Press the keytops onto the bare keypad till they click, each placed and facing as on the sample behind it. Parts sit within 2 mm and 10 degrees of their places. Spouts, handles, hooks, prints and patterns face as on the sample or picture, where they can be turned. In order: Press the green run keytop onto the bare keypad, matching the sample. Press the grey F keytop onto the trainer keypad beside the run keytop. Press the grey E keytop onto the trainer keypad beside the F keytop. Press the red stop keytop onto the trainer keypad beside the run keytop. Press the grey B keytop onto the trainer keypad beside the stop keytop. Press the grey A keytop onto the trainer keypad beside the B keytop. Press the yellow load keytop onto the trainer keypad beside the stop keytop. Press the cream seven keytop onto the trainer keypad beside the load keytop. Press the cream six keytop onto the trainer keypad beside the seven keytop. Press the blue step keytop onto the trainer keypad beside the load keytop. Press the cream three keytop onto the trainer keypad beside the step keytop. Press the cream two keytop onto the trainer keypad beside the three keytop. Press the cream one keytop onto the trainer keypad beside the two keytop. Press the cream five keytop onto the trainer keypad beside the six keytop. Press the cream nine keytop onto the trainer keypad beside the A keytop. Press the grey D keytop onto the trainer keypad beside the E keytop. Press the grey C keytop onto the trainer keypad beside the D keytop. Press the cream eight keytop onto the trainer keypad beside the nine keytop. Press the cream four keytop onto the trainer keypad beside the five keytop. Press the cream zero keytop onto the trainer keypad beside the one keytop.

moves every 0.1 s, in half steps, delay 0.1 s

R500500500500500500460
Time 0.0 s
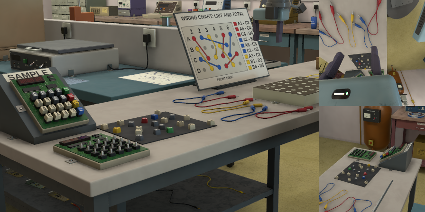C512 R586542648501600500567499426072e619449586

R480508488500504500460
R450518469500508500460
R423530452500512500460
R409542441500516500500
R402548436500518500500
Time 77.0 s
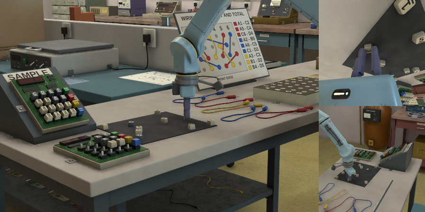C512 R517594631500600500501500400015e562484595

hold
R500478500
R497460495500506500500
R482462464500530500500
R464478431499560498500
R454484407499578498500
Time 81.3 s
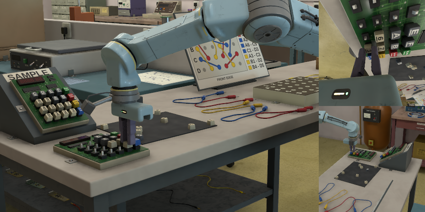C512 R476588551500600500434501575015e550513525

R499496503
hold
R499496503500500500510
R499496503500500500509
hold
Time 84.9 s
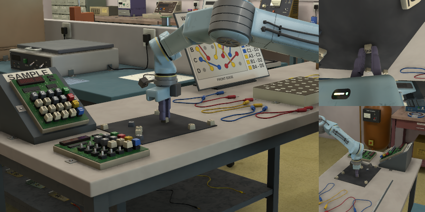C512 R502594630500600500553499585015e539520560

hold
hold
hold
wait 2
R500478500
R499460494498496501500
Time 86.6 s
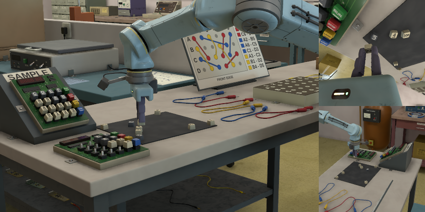C512 R481582575500600500473500596015e548510533

R459494384500450500500
R462498391498452501500
R470506410498460501500
R479512437500472500500
R486510464500484500500
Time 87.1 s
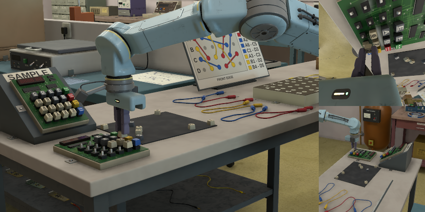C512 R472583549500600500437500578015e549514527

R494506483498492501500
hold
R500502500500500500500
hold
hold
R500510500
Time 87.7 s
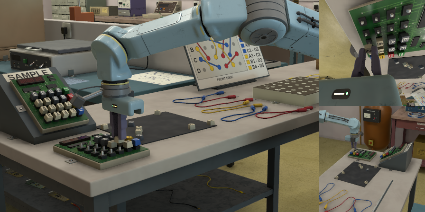C512 R471584547500600500434500576015e549515527

R499520498500498500500
R499522498
R500522500
R498530501
R496542500
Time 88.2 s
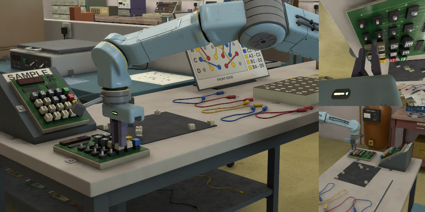C512 R471588547500600500434500575015e548517527

R495550498
hold
R497526499
R498502501
R498498501
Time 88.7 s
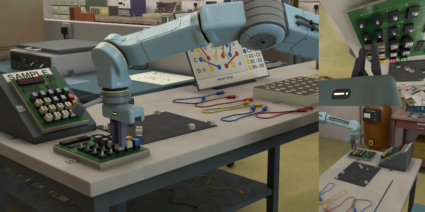C512 R471588547501600500434501575015e548517527

R498496501501500502500
hold
hold
R498496501500500500510
R498496501500500500509
hold
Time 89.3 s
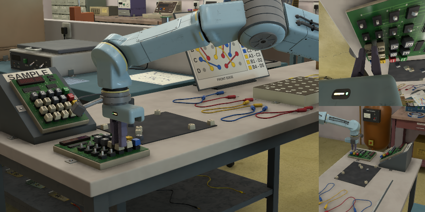C512 R471588547500600500434500575017e548517527

hold
R500492500
R500476500
R513472516
R535482543500502500500
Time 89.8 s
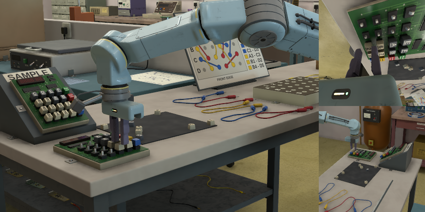C512 R471584547500600500434500575024e549514527

R555494568500504500500e521456494
R567500583500504500500
R573502590500504500500
R573504595500504500500
R574506597500506500500
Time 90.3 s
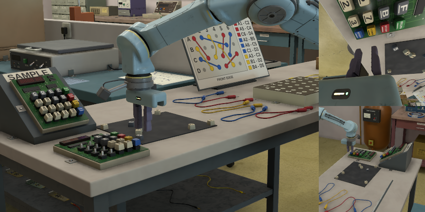C512 R488583568500600500436500577024e554500529

R575508594500506500500
R574510592502504499500
R574510592502504499500
R576512596500504500500
R575514594500504500500
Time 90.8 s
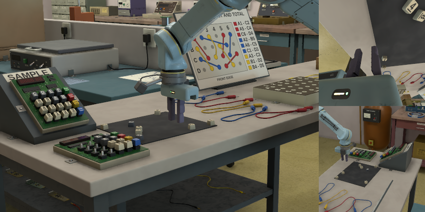C512 R510585593500600500439500580024e555491541

R572518591502506499500
R571518590
R562516576500504500500
R549514560
R532510540
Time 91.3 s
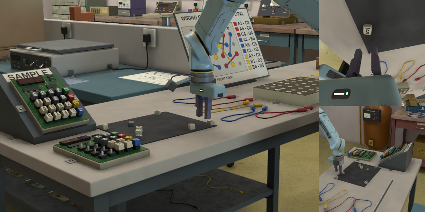C512 R529590616499600500443500582024e554488558

R515506520
R505504506e495508498
Re496508493
R500500500499502498500
hold
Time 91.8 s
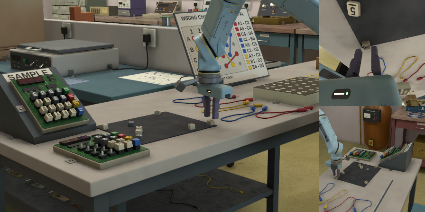C512 R532591620500600500443500582024e553489559

R500500500
R499504498
R500510496500498500500
R500514496
R499512498
